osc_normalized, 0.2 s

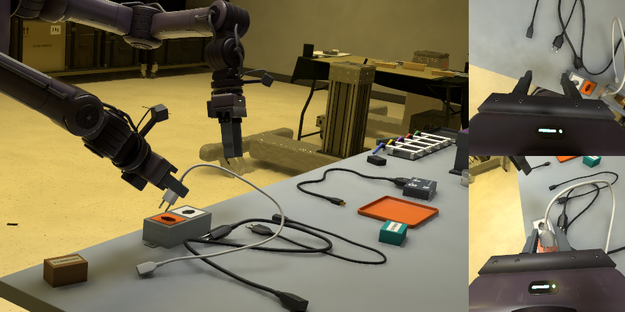R 539 119 914, 22 78 -58, 93 -34 -11, 34. L 558 328 946, 26 -14 -96, 17 -97 18, 60. Camera 1183 -1035 1318, -40 88 -25, 90 43 9

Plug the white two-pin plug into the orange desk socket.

[-0.038, 0.059, -0.004, 0.126, -0.115, 0.132, 1.00, 0.000, 0.000, 0.000, 0.000, 0.000, 0.000, -0.09]
